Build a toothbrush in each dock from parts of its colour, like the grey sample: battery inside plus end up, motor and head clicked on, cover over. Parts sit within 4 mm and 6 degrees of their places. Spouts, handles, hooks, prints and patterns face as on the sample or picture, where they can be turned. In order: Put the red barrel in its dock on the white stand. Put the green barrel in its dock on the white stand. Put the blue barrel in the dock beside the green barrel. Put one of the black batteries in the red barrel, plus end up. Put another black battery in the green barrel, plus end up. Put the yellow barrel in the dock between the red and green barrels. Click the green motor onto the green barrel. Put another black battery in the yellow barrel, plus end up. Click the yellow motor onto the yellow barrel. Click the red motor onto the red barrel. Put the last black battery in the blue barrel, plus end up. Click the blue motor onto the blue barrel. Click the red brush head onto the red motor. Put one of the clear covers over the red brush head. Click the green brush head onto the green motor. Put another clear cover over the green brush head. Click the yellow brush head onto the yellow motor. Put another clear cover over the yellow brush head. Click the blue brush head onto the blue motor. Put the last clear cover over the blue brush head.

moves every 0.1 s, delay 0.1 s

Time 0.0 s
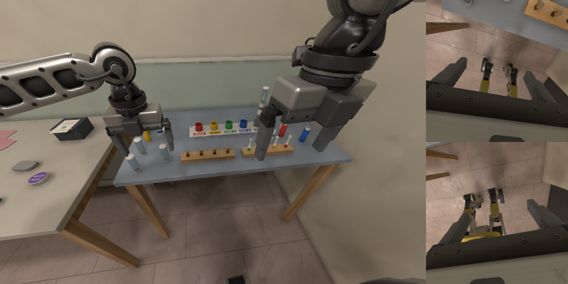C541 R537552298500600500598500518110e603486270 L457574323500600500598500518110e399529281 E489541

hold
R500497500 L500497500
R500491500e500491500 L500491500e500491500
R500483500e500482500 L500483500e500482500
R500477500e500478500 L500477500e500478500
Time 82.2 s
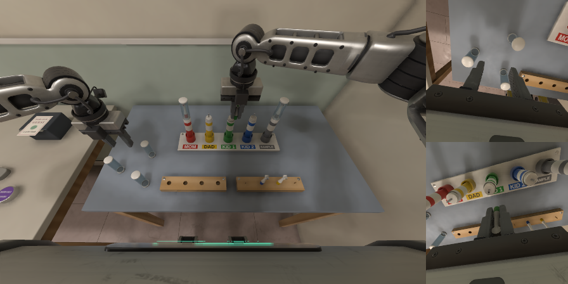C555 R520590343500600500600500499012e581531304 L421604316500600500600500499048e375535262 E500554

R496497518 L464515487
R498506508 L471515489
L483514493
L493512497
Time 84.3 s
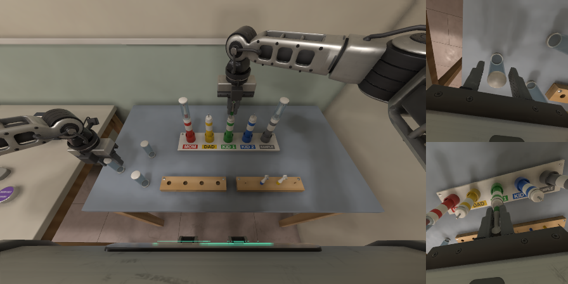C555 R519595348500600500600500499012e577533306 L408624312500600500600500499036e374539256 E500554

L500500500
hold
hold
L500500500500500500493
L500500500500500500504
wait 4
R500516500
R500529500
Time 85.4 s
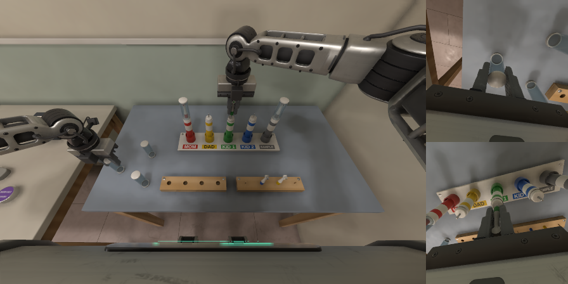C555 R519597348500600501600500499012e577534306 L408624312500600500600500499028e374539256 E500554

R501526500500500500500
hold
R502511499e501499500
R502502499e502496500 Le500496502
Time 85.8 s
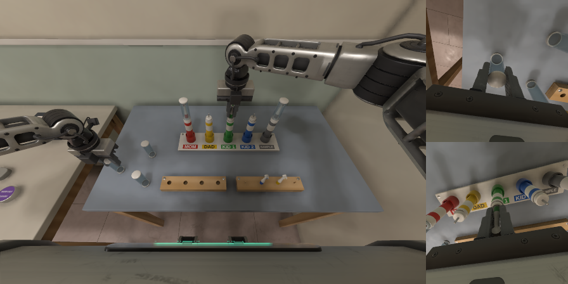C555 R518598348500600501600500499012e577534306 L408624312500600500600500499028e374539257 E500554

R501500499
R500500499
hold
hold
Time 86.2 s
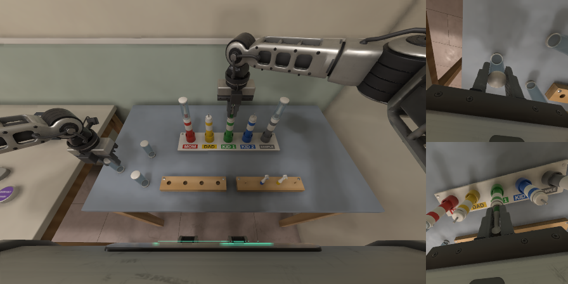C555 R519598348500600501600500499012e577534306 L408624312500600500600500499028e374538257 E500554

R500499500500500500528 L501488500
R500498500 L506476501
R501496500 L522471504
R501494500 L537471506
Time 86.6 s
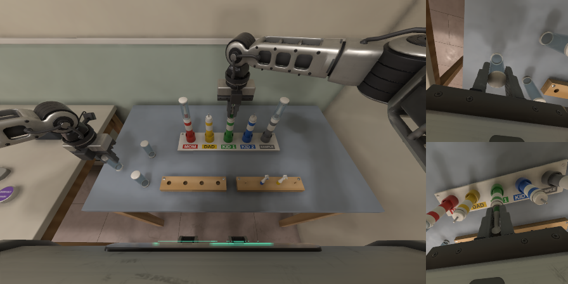C555 R519597348500600501600500499012e577534306 L412616313500600500600500499028e374536257 E500554

R500489496 L545472508
R502486489 L547474508
R508493476 L547475509
R516503466500500500492 L547476511
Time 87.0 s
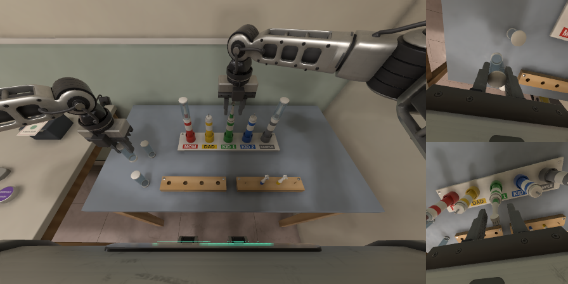C555 R520593342500600501600500499040e582531304 L433604316500600500600500499028e379536270 E500554

R523508464 L547476513
R527510465499500500500 L547476516
R528511467 L546477517
R529511468 L545477518e534488536
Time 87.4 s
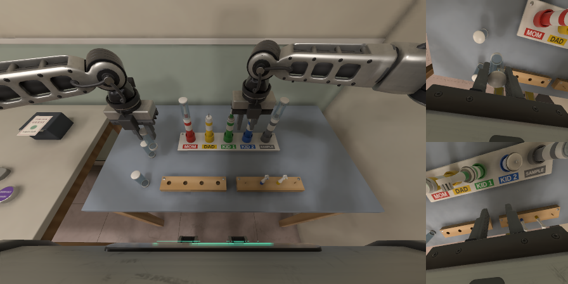C555 R531597326500600501600500499032e597533297 L454593322500600500600500499028e391534287 E500554

R530511469 L545477518
R530512469 L546477518
R530512469 L545477518
R530511469 L545476518
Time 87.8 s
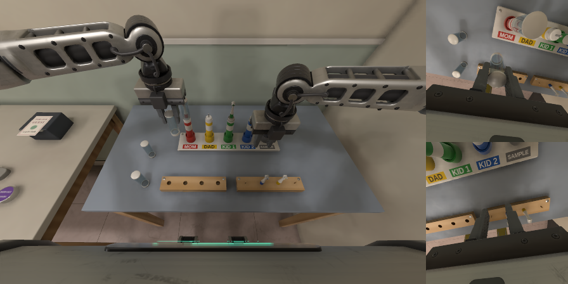C555 R545602312500600501600500499032e610535285 L474583330500600500600500499028e408529300 E500554

R530511469 L545477517
R529512469 L545477518
R526513472499500500500 L546477518
R521513478 L545477518
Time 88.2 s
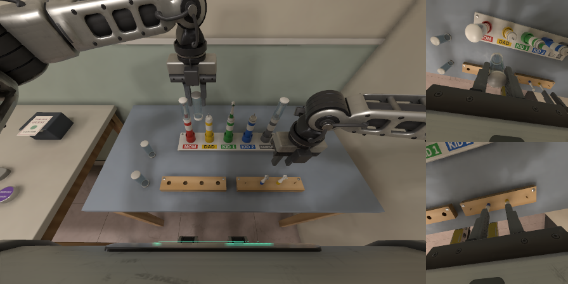C555 R557607299500600501600500499032e621536270 L494572338500600500600500499028e429524308 E500554

R513513487 L546478518
R505512494 L545480518
R501507498 L539486517
R500502500 L530493514
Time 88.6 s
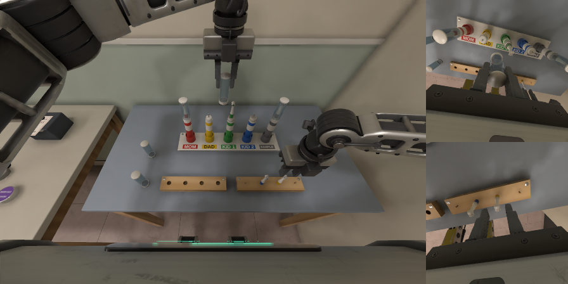C555 R560612295500600500600500499032e623538265 L514564345500600499600500499028e453519308 E500554

R500500501 L518502508
L507508504
L501507502
hold
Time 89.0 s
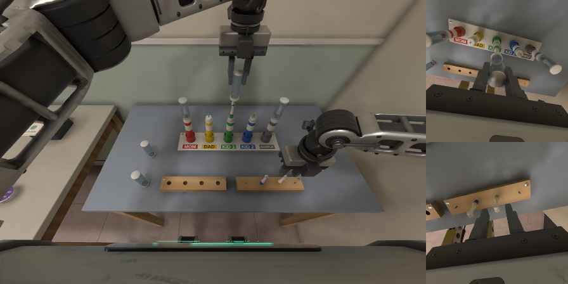C555 R561612295500600500600500499032e623538265 L519565348500600500600500499028e460520307 E500554

hold
hold
R500515499 L499514501
R500530499e496507507 L499530501
R500536500 L500541501
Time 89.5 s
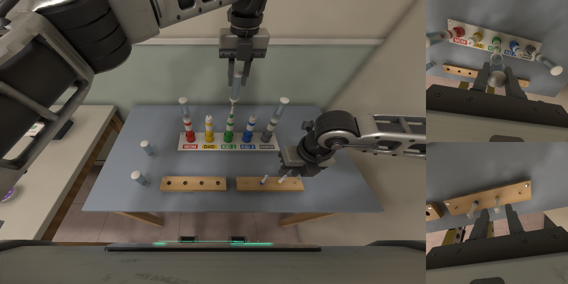C555 R561617295500600500600500499032e623539267 L519570348500600500600500499028e459523308 E500554

R500535500 L500543501
R500526499 L500533500
R500514500500500500474 L500520500
R500505500 L499516500
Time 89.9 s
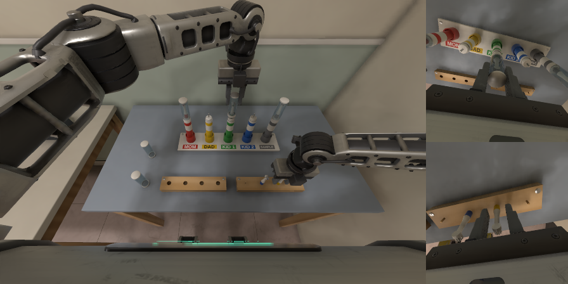C555 R561630295500600500600500499032e620544269 L519586348500600500600500499028e458531308 E500554

L500517500
L500509500
L500502500500500500524
L499501500
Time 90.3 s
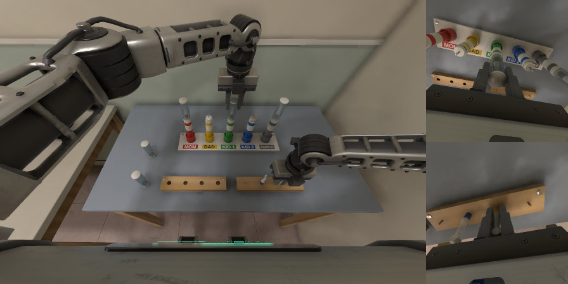C555 R561631295500600500600500499012e620544270 L519589348500600501600500499028e458532309 E500554

hold
L500501500
hold
hold
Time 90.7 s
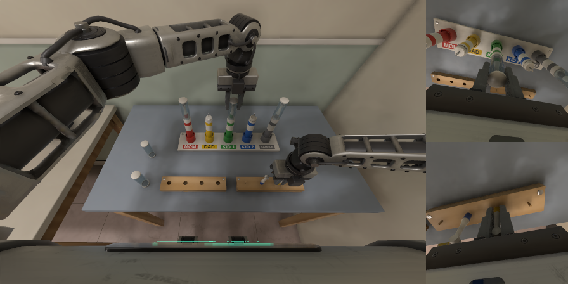C555 R561631295500600500600500499012e620544269 L519589348500600500600500499034e458532309 E500554

hold
hold
hold
hold
R500487500 L500492495
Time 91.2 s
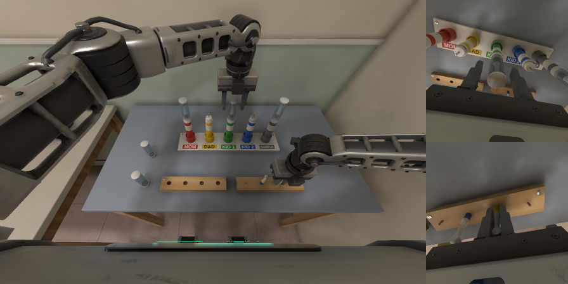C555 R561630295500600500600500499012e620544269 L519589348500600500600500499053e458532309 E500554

R498474502 L499485489
R490471513 L495490481
R480474525 L490500474500500500495
R473477529 L477507471
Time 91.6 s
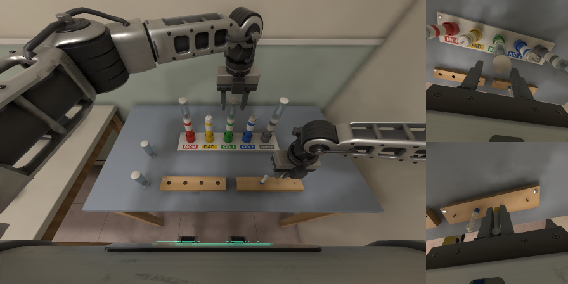C555 R556619301500600500600500499012e619541273 L516586340500600501600500499048e451530310 E500554

R470479528 L463511469
R468480527 L455513470499500500500
R467481526e472492531 L453514473
R467481525 L453514475
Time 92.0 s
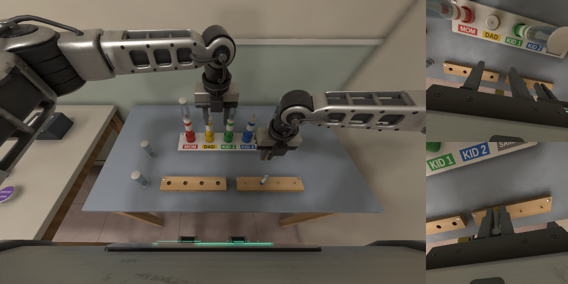C555 R542610313500600500600500499012e608538287 L498591327500600501600500499048e428532308 E500554

R467481525 L452513476
R466481525 L452513476
R466481525 L452514476
R466482525 L452514477e456500473
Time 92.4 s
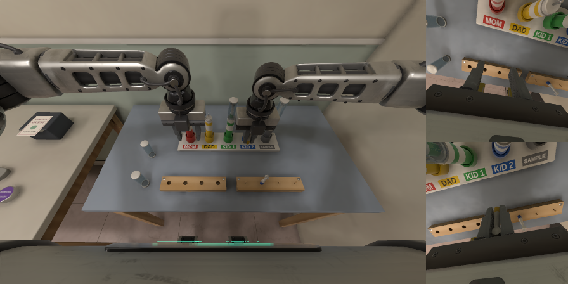C555 R527601324500600499600500499012e594535298 L477597317501600501600499499048e407535299 E500554

R466482526 L452514477e458499469
R467482526 L453513477e459504464
R467483526 L453513476e462504460
R466484526 L452514476
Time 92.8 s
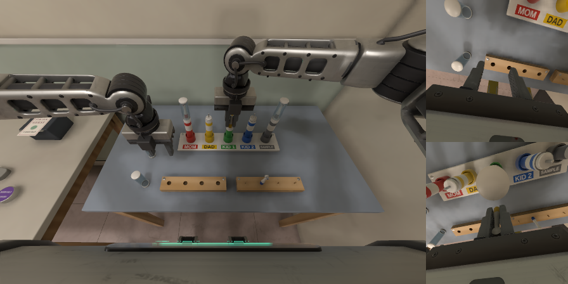C555 R512593336500600499600500499012e577532306 L456603306501600500600499499048e388535283 E500554

R466485527 L454514478
R470489525 L461514481
R475494520 L471514485
R485501513 L483513492
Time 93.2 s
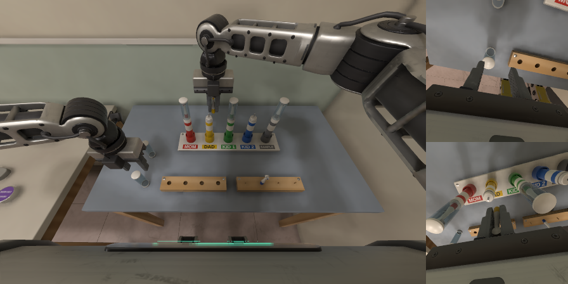C555 R499589346500600499600500499012e560530309 L438609298501600500600499499048e377536265 E500554

R494507506 L493512497
L498507499
L500502500
R500501500
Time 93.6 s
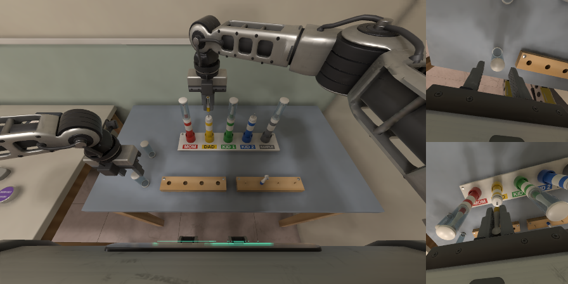C555 R497590348500600500600500499012e558531309 L436612297500600500600500499048e376537263 E500554

R500501500
hold
hold
R500505500 L501510501
R500510500 L501521501
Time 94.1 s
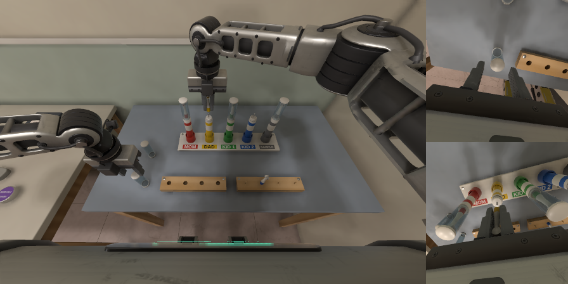C555 R497591348500600500600500499012e558532309 L437613297500600500600500499048e376538264 E500554

R500511501 L500524501
R500508501 L500521500
L500516499
L500510500
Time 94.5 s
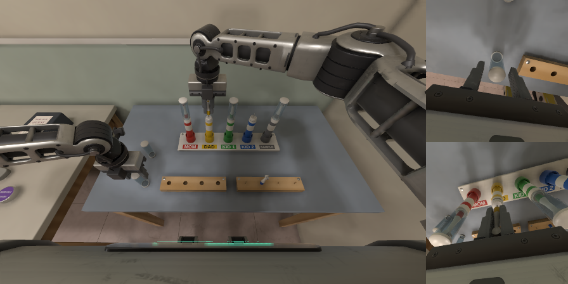C555 R497595348500600500600500499012e557534309 L437623297500600500600500499048e378541266 E500554

hold
L500501500
L500500500500500500476
hold
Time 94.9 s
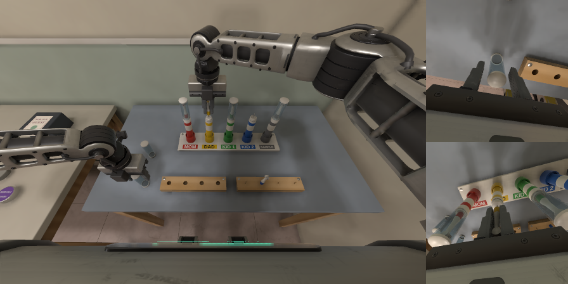C555 R497595348500600500600500499012e557534309 L437624297500600500600500499042e378541266 E500554

hold
hold
L500500500500500500493
L500500500500500500504
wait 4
R500516500
R500529500
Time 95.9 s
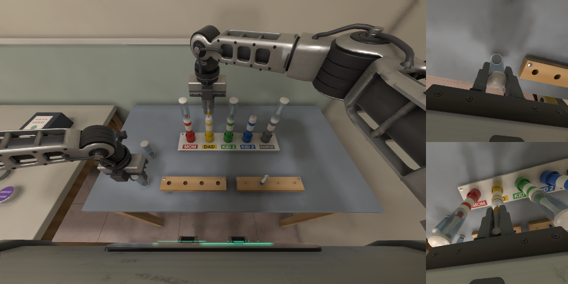C555 R497597348500600500600500499012e557535309 L437624298500600500600500499028e378542266 E500554

R501526499
hold
R502510499
R502501499
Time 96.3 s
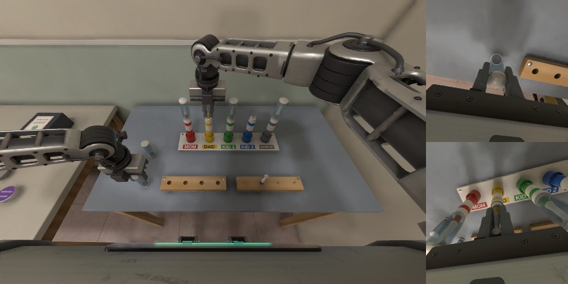C555 R497599349500600500600500499012e557536309 L437625298500600500600500499028e378542267 E500554

R501499500
R500499500
hold
hold
hold
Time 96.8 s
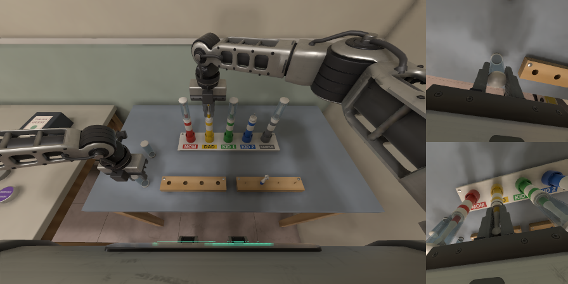C555 R497598348500600500600500499012e557535309 L437624297500600500600500499028e378541266 E500554

R500499500500500500528 L501488501
R500498500 L504475503
R500496500 L514469511
R500494499 L523468519e513489527
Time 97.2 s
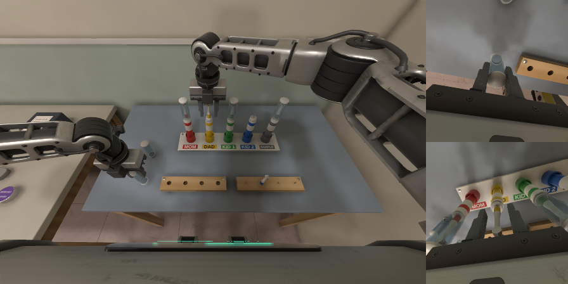C555 R497597348500600500600500499040e557535309 L440615300500600500600500499028e378539268 E500554

R500489495 L528468524e519490534
R502485489 L530469526e521490534
R510492476 L530470525
R519501465500500500492 L530470525
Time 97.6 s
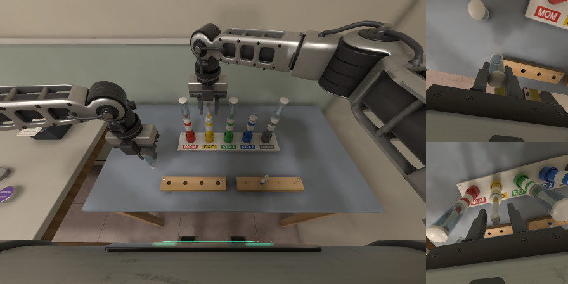C555 R499593342500600500600500499040e563532308 L453601311500600500600500499028e387534282 E500554

R527508463 L531471525
R532511465 L530471526
R534512467 L530470526
R534512467 L530470525
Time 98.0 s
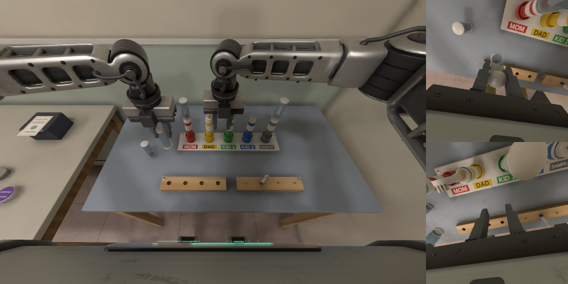C555 R512597327500600500600500499032e581534304 L466588322500600500600500499028e400529294 E500554

R535512468 L530471525
R535512468 L530471526
R534512469 L531471526
R534512469 L531471526
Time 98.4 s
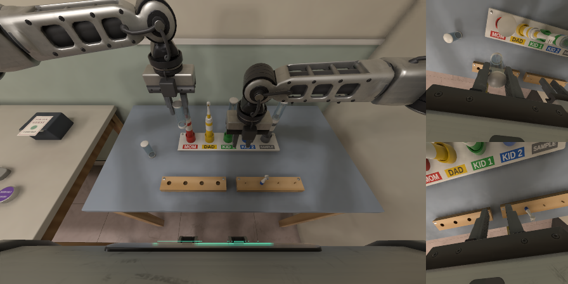C555 R527602312500600500600500499032e597536296 L480575333500600499600500499028e414523303 E500554

R534513469 L530472526
R534513469e531500473 L531474526
R529513473e525501475 L529482524
R523512479 L524491520
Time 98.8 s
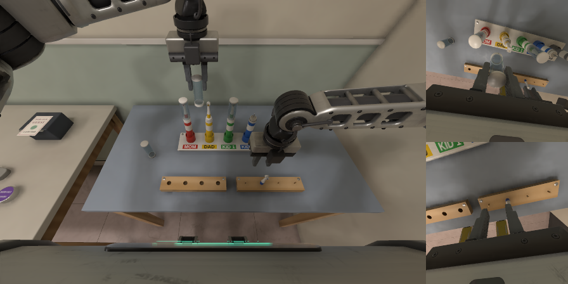C555 R542608299500600500600500499032e611537284 L493564344500600499600500499028e432518308 E500554

R514513487 L514501513
R506512495 L505508506
R501507499 L500507503
hold
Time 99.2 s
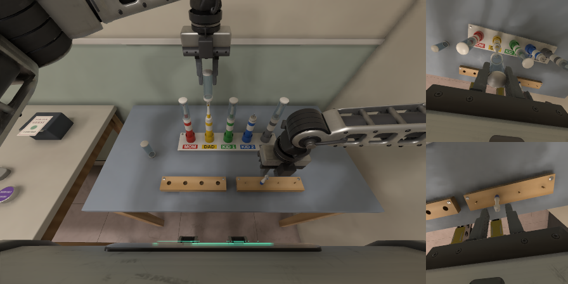C555 R546612295500600500600500499032e614539280 L497565348500600500600500499028e438519308 E500554

hold
hold
R500514500 L500515500
R500529499 L500530500
R500537499 L500541501
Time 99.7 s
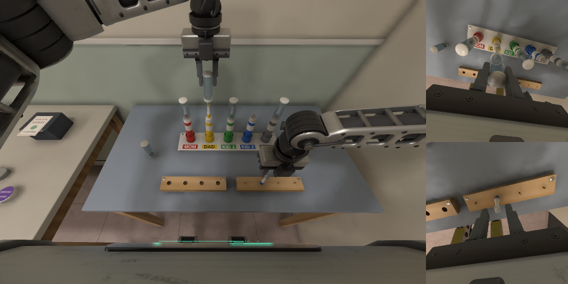C555 R546617295500600500600500499032e613542281 L497570348500600500600500499028e437522309 E500554

R500536500 L500543501
R500526500 L500533500
R500513500500500500474 L500520499
R500505500 L500517500
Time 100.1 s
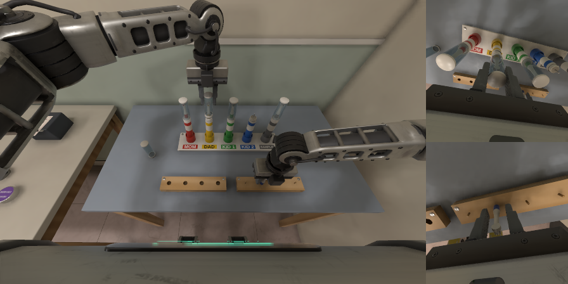C555 R546630295500600500600500499032e611548281 L497586348500600500600500499028e436529309 E500554

L500517500
L500509500
L500502500500500500524
L500501500
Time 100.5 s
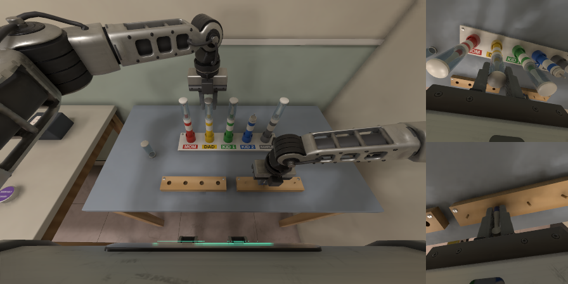C555 R546631295500600500600500499012e611548282 L497589348500600500600500499028e437531310 E500554

hold
hold
hold
hold
R500487500 L500492495
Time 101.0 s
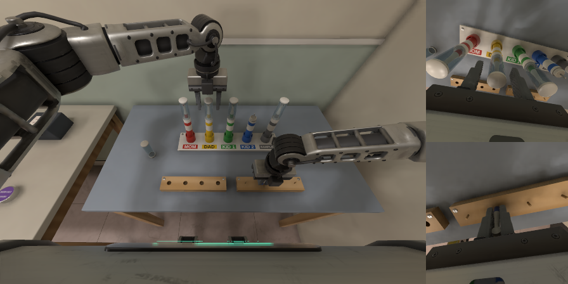C555 R546630295500600500600500499012e611548282 L497589348500600500600500499052e436531309 E500554

R500473502 L499486489501500500500
R498469513 L497491481502500500500e485490497
R496472525e497481509 L491502476502500500495
R496474532e493483511 L477511476503500500500
